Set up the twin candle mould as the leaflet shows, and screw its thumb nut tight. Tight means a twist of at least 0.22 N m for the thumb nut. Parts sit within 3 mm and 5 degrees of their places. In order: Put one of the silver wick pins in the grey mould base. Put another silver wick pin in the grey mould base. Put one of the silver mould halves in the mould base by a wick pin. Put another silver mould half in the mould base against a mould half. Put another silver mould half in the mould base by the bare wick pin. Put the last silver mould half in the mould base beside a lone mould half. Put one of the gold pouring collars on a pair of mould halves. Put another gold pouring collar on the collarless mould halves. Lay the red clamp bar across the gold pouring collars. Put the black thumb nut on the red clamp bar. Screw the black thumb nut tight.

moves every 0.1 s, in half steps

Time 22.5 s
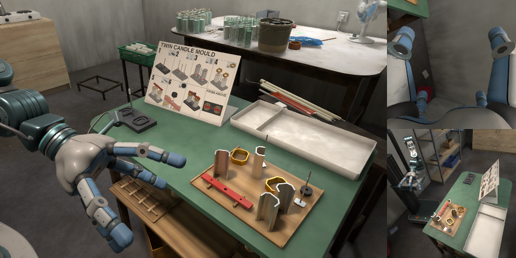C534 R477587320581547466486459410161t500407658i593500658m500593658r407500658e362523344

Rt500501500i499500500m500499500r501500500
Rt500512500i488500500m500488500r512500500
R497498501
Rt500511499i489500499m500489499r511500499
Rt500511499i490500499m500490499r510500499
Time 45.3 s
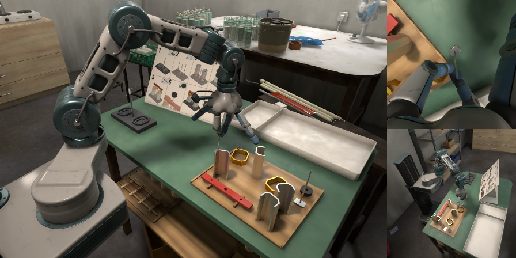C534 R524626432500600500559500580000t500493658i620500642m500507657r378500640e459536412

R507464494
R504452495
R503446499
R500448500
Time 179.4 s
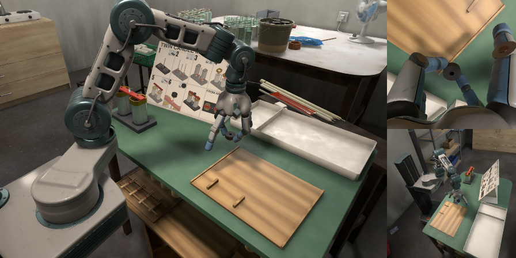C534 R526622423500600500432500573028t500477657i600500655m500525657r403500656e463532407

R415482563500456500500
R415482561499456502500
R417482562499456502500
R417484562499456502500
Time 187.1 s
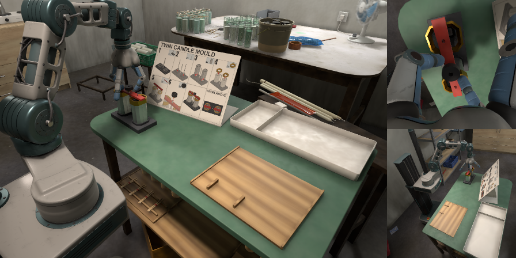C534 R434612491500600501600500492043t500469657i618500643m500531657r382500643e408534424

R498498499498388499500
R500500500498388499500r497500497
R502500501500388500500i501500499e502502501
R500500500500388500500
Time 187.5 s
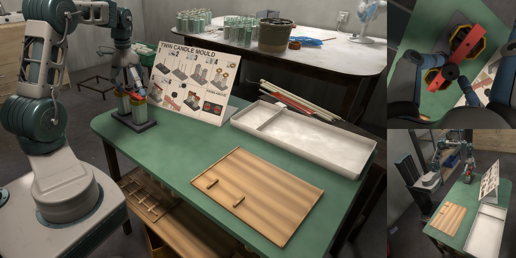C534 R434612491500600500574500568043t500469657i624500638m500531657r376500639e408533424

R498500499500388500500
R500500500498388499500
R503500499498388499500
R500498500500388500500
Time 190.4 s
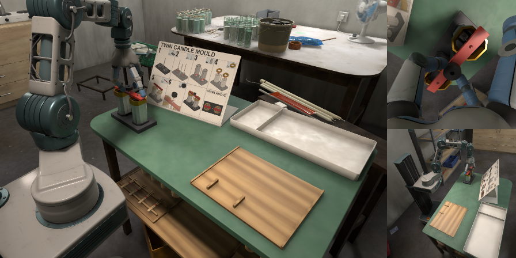C534 R433612491500600500418500443028t500478657i611500648m500524657r390500649e412529424

R500500500500612500500i493500504r507500504
R500500500500618500500i493500504r507500504
R500500500500618500500i493500504e488508502
R500500500500616500500i493500503r505500503
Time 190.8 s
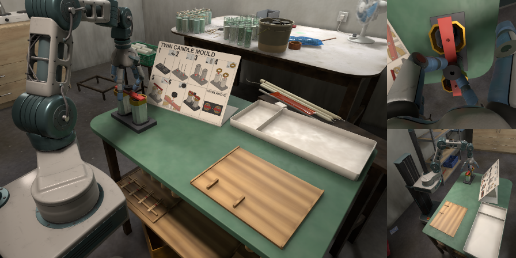C534 R434612491500600500403500523028t500477657i603500653m500524657r398500653e411530424

R498500499500616500500r505500503
R500500500500618500500
R499500502500618500500
R499500502500616500500
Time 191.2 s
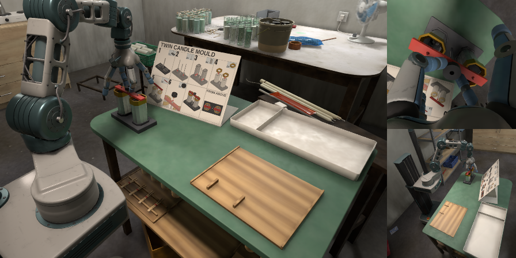C534 R434612490500600500454500589028t500477657i598500655m500523657r402500656e410531424

R499500502500616500500
R499500502502618501500e494510500
R499500502502618501500
R499498502500616500500
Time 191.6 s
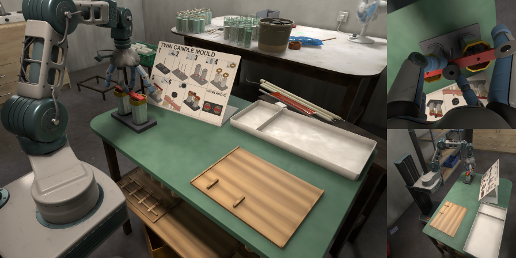C534 R434612490500600500538500593028t500476657i598500655m500523657r403500656e409533424

R499500502500616500500
R499500502502616501500
R499500502502618501500
R501500503500618500500
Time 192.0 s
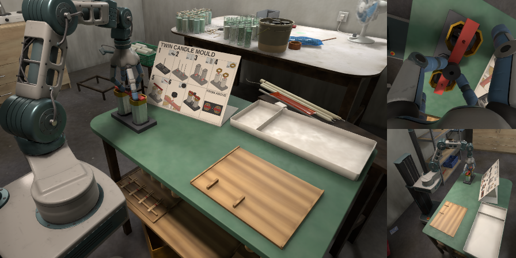C534 R433612490500600500595500532028t500477657i598500655m500523657r403500656e408533424

R501500503500616500500e495510502
R501500503501616498500
R501500503501618498500
R501500503502618501500
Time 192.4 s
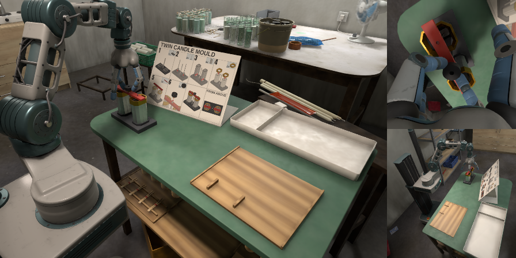C534 R433612490500600499586499449028t500477657i598500655m500523657r403500656e407534425

R501500503502616501500
R501500503500618500500
R501500503500618500500
R502500501501610498500e495508502
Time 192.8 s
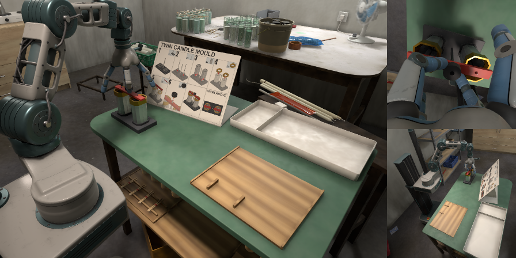C534 R433612490500600500517500402028t500477657i598500655m500524657r403500656e407535424

R502500501501570498500
R502500501500526500500
R502500501
hold
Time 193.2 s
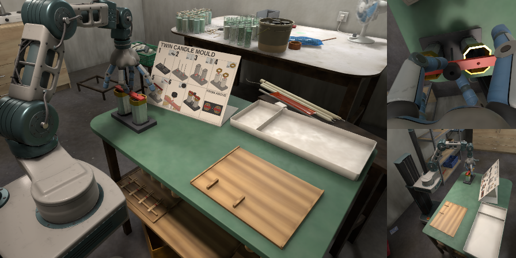C534 R433612491500600500486500401028t500477657i598500655m500524657r403500656e407536424

hold
R502500501500492500500t500505498m500492497
R502500501500480500500t500501500m500499500
R502500501500444500500t500498500m500502500
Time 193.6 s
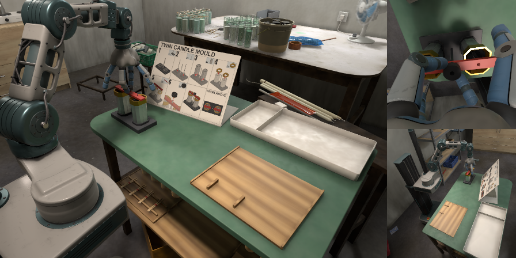C534 R433612491500600500493500400029t500477657i598500655m500525658r403500656e407536425

R502500501500408500500t500496500m500504500
R503500499500392500500t500493500i508500496m500505499r492500496
R498500499500388500500t500494500i517500491r485500491
R498500499500386500500i516500491m500502500r482500489e498500499
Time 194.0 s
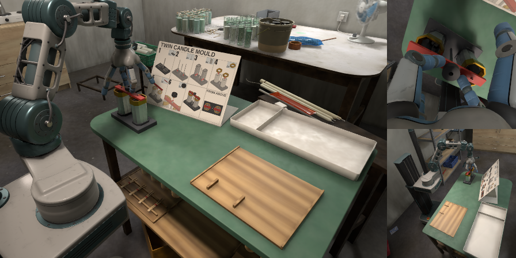C534 R434612491500600500561500421040t500471657i605500652m500530657r396500653e408534425

R500500500500386500500t500499500i514500490r486500490
R500500500500388500500i511500491r488500491
R500500500500388500500i509500492r491500493
R500498500499388502500i506500495
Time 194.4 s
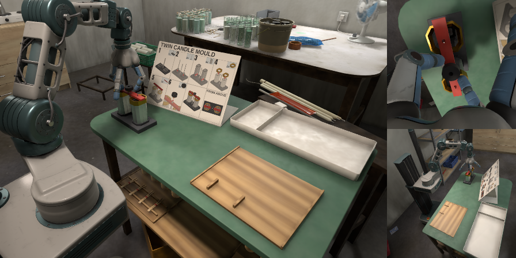C534 R433612491500600500600500492042t500470657i620500641m500531658r380500641e408533424

R501500498499388502500r497500497
R503500499500388500500e500500500
R500500500500388500500i501500499r499500499
R498500499500388500500
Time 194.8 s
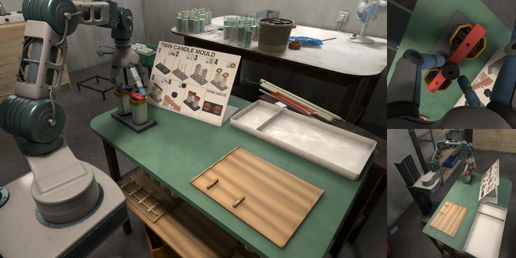C534 R433612491500600500573500568042t500470657i623500638m500531658r376500639e408533424

R502500501500388500500
R502500501500388500500
R498500499500388500500
R498500499500388500500e500500500
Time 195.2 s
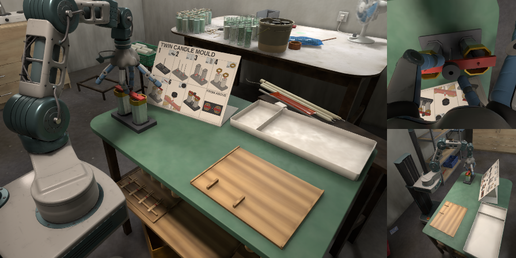C534 R433612491500600500499500600042t500470657i624500638m500531658r376500638e410531424

R500498500500388500500
R500500500500388500500
R502500501501388498500
R502500501501390498500
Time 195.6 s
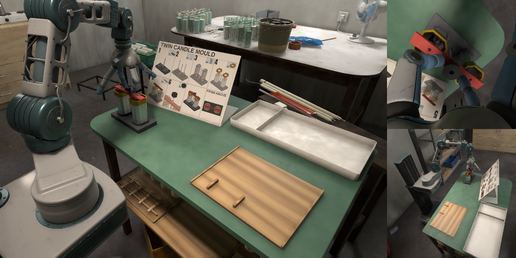C534 R434612491500600500426500567042t500470657i624500638m500531658r376500638e410531424

R498498499500388500500
R500500500500388500500e502498501
R503500499500388500500
R498500499500388500500
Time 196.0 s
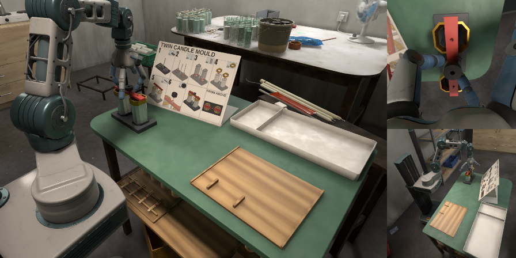C534 R434612491500600500400500491042t500470657i624500638m500531658r376500638e411530424

R500500500500392500500
R500500500500416500500
R500500500501444498500t500504500m500495500
R500500500501472498500
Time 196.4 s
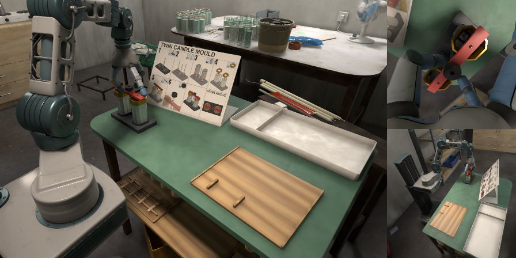C534 R433612491500600500425500434041t500470657i624500638m500530658r376500638e413529424

R501500498500492500500t500504500m500495500
Rt500504500m500495500
Rt500504501m500499500
Rt500504500
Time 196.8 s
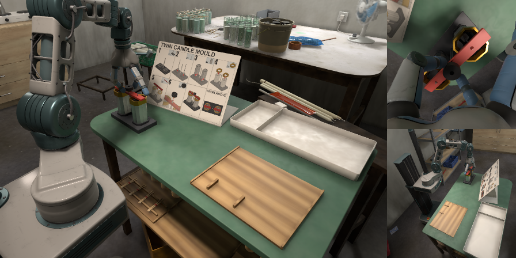C534 R433612490500600500427500431032t500475658i624500638m500526658r376500638e413529424

Rt500502499i500500501m500494498
R500500500t500505497i498500502m500487495r503500502
Rt500508495i494500505m500482492r507500506
Ri493500506
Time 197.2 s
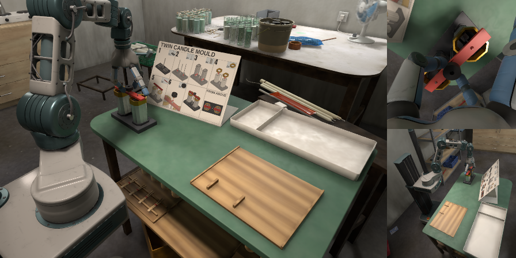C534 R433612491500600500427500431029t500476657i622500640m500524658r379500641e413529424

Rt500509496i493500505m500483492r507500505
Ri493500505r507500505
R502498501500508500500i493500505r507500505
R502498501500548500500i493500505r507500505
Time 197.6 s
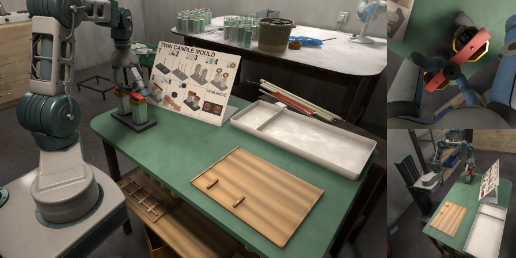C534 R433612491500600500426500433029t500476657i614500646m500524657r387500647e413529424

R502500501500590500500i493500505r507500505e489508500
R502500501500612500500i493500504r507500504
R500498500500618500500i493500504r507500504
R500500500500618500500i492500504r506500504
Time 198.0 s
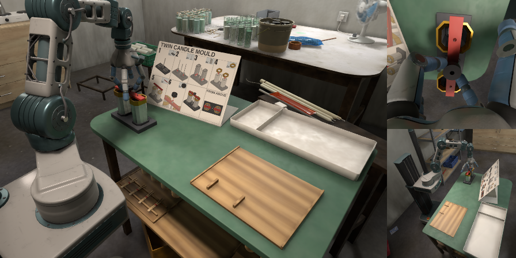C534 R433612491500600500400500501029t500476657i605500651m500524657r395500652e411530424

R500500500500618500500r507500503
R500498500500616500500i495500503m500484493r504500502
R500498500500616500500
R500500500500618500500i497500502r502500501e490510503
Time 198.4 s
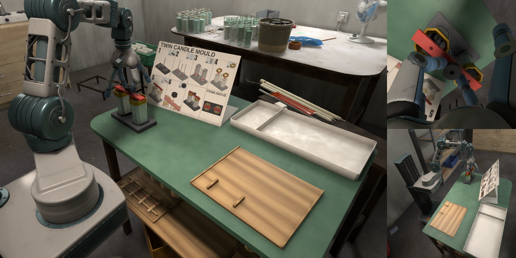C534 R434612491500600500435500576029t500476657i599500655m500523657r401500655e410531424

R500500500500618500500
R498500499500616500500
R500500500500616500500
R499500502500618500500
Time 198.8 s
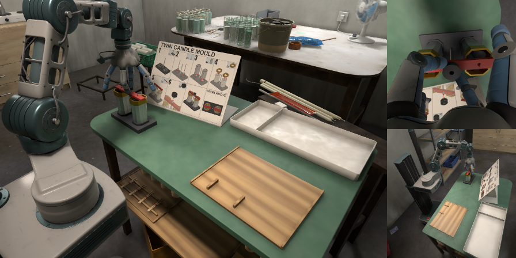C534 R434612490500600500516500599029t500476657i597500656m500523657r403500656e409532424

R499500502500618500500
R499500502500616500500
R499500502502616501500
R499500502502616501500e494508498
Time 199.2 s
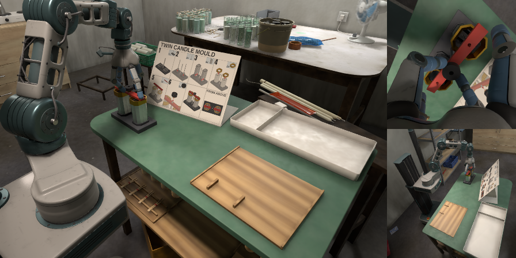C534 R434612490500600500585500552029t500476657i597500656m500523657r403500656e408533424

R499500502502618501500
R499500502500618500500
R499500502500616500500
R499500502500616500500
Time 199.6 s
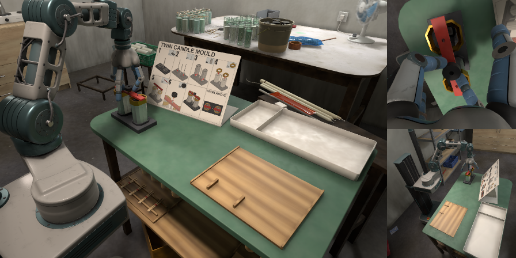C534 R433612490500600500595500469029t500476657i597500656m500523657r403500656e408534424

R501500503500618500500
R501500503500618500500e496508499
R501500503501618498500
R501500503501616498500
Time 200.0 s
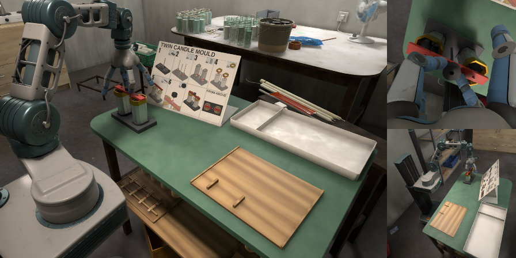C534 R433612490500600499538499408029t500476657i597500656m500524658r403500656e407535425

R501500503500608500500
R501500503502570501500
hold
hold
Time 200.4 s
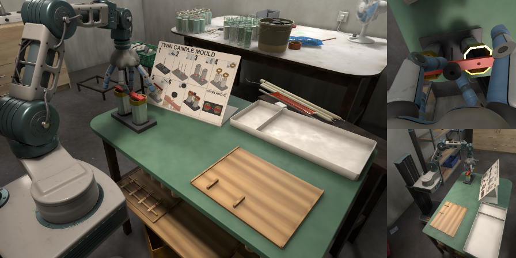C534 R433612490500600500487500401029t500477657i597500656m500524658r403500656e407535424

R502500501500500500500
hold
hold
R502500501500492500500t500505498m500492496
R502500501500478500500t500499500m500499500
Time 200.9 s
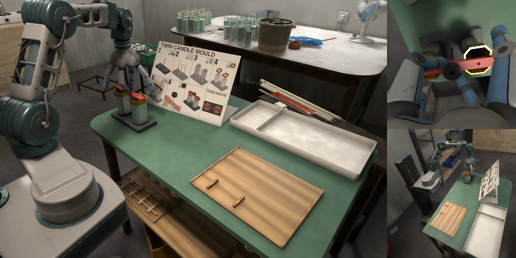C534 R433612490500600500488500401029t500477657i597500656m500524658r403500656e407535425

R502500501500444500500t500498500m500502500
R502500501500408500500t500496500m500504500e498502499
R502500501500390500500t500494500i508500496m500506499r492500496
R500500500500388500500t500496500i515500491r485500491
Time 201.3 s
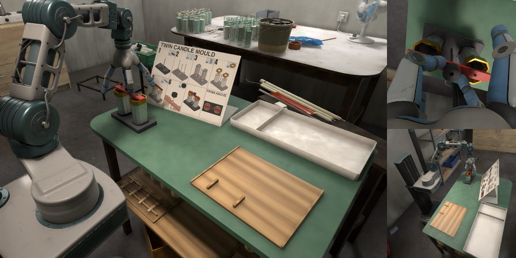C534 R433612491500600500544500410037t500472657i598500656m500528658r401500656e407535425

R501500498500388500500t500498501i515500491m500502500r482500488
R500500500502386501500t500499501i514500490r486500490
R500500500500388500500i512500491r489500492
R500498500500388500500i510500493e500500500
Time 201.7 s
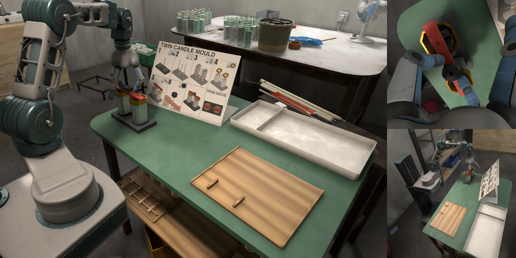C534 R433612491500600500596500472042t500470658i616500644m500531658r383500644e408534424

R500500500500388500500r495500496
R500500500500388500500i504500496r496500496
R503500499500388500500
R500500500500388500500
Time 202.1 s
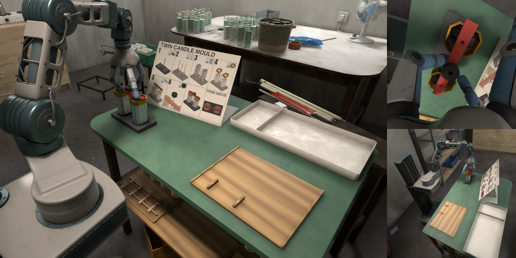C534 R434612491500600500585500552042t500470658i623500639m500531658r377500639e408533424

R498500499500388500500i501500499r499500500
R500500500498388499500r500500501e501500503
R502500501498388499500r499500500
R500500500500388500500
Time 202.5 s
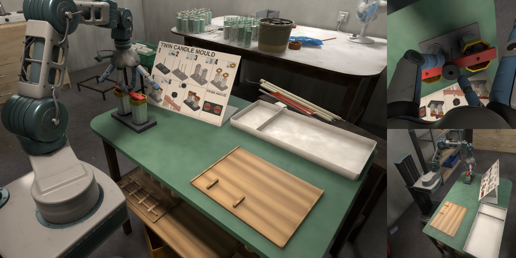C534 R433612491500600500520500598042t500470658i624500638m500531658r376500638e409532424

R500500500500388500500
R500498500500388500500e500498500
R500500500500388500500
R501500498500388500500
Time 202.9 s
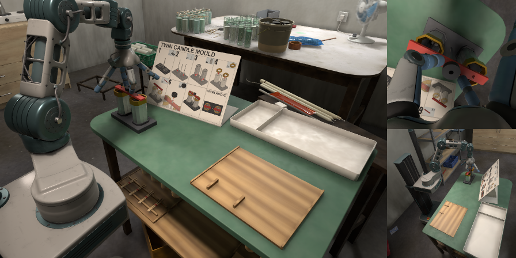C534 R433612491500600500441500581042t500470658i624500638m500531658r376500638e410531424

R501500498500388500500
R500500500500388500500
R500500500500388500500
R500500500500388500500e500500500
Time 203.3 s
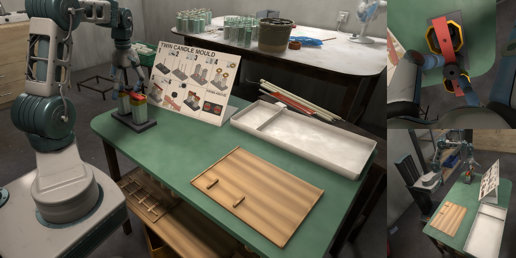C534 R433612491500600500401500511042t500470658i624500638m500531658r376500638e412530424

R500500500500388500500
R498498499501392498500
R500500500501416498500
R502500501500444500500t500506500m500494500
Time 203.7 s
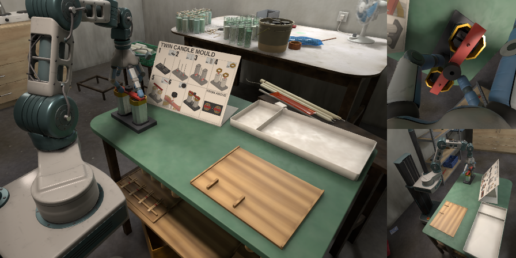C534 R434612491500600500420500441042t500470658i624500638m500531658r376500638e412530424

R500500500500472500500
Rt500506500m500494500
Rt500506500m500494500
Rt500506500m500499500
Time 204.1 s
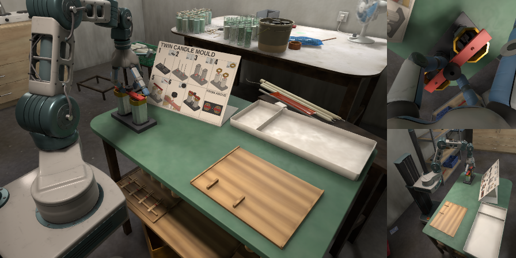C534 R433612491500600500428500431030t500476658i624500638m500525658r376500638e412529424

Rt500503499m500495498
Rt500506496i498500502m500488494r503500503
Rt500509494i494500505m500482491r507500506
Ri493500506r507500506
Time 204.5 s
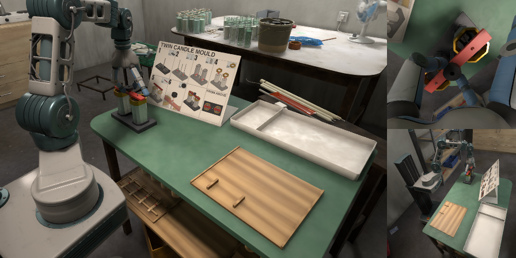C534 R433613491500600500427500431028t500477657i620500641m500524657r380500641e412529424

Rt500510496i493500506r507500506
R500498500500506500500i493500505m500484493r507500505
R500498500500546500500i493500505r507500505
R500498500500592500500i493500505r507500505
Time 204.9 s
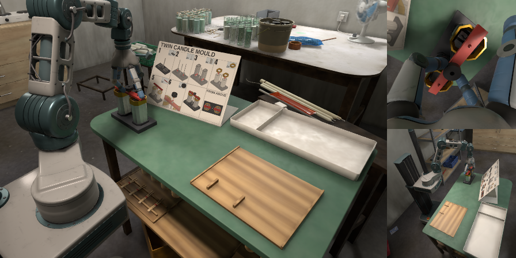C534 R433613491500600500414500449028t500477657i612500648m500524657r388500648e412530424

R500498500500614500500i493500505r507500505
R500500500500616500500i493500505r507500505
R500500500500616500500e489508500
R500498500500618500500i499500500r501500500
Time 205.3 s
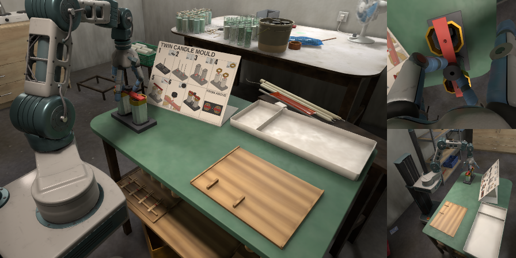C534 R434613490500600500405500532028t500477657i605500653m500524657r395500653e411530424

R500498500500618500500t500510495i503500498r497500498
R500500500500618500500
R499500502500618500500i498500501r502500501
R499500502500616500500i498500501r502500501
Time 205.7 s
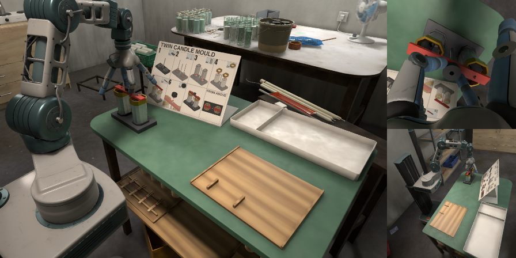C534 R434613490500600500463500593028t500477657i606500652m500523657r394500652e410531424

R499498502500616500500
R499498502502618501500i498500501m500486494r502500501e492508499
R499500502502618501500
R499498502500616500500i497500502r503500502
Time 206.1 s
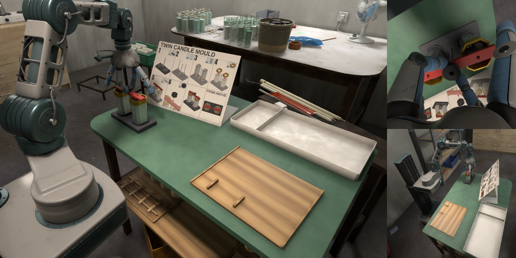C534 R434613490500600500547500588028t500477657i604500653m500523657r396500653e409533424

R499500502500616500500
R499500502500616500500
R499498502501616498500i500500499r500500499
R501500503500618500500
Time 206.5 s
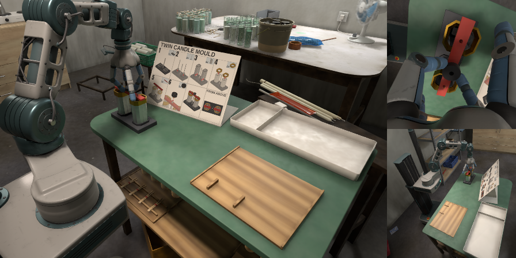C534 R433613490500600499597500523028t500477657i602500654m500523657r398500654e408533425

R501500503502618501500e496510499
R501498503502616501500i496500502m500485493r504500502
R499498502501616498500
R501500503500618500500
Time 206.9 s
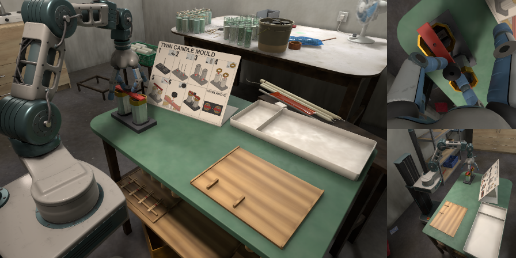C534 R433613490500600500581500441028t500477657i599500655m500524658r401500655e407535424

R501500503500618500500
R501500503500618500500
R502500501501618498500
R502498501501610498500e494506498
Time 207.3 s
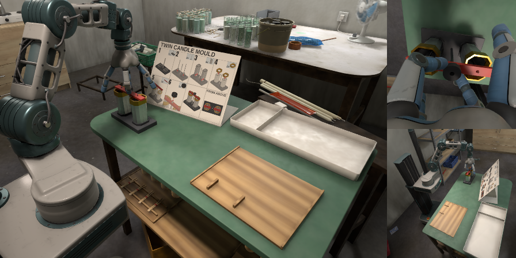C534 R433613490500600500508500400028t500477657i598500656m500524658r402500656e407535425

R502498501502570501500
hold
hold
hold
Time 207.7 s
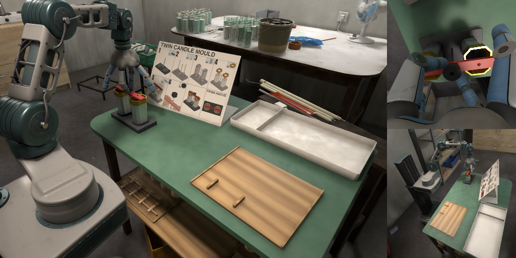C534 R433613491500600500487500401028t500478657i598500656m500524658r402500656e407536424

R502500501500492500500t500505498m500492496
R502500501500480500500t500499500m500499500
R502498501500444500500t500498500m500502500
R500498500500408500500t500496500m500504500
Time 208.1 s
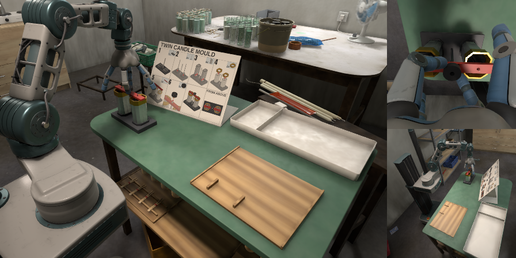C534 R433613491500600500516500401032t500476657i598500656m500527658r402500656e407535425

R502500501500390500500t500494500i507500496m500505499r493500496
R500500500500388500500t500494500i515500491m500504499r485500491e498500499
R501500498500388500500i520500487r480500487
R499500497500388500500t500499500i517500488m500501500r483500488
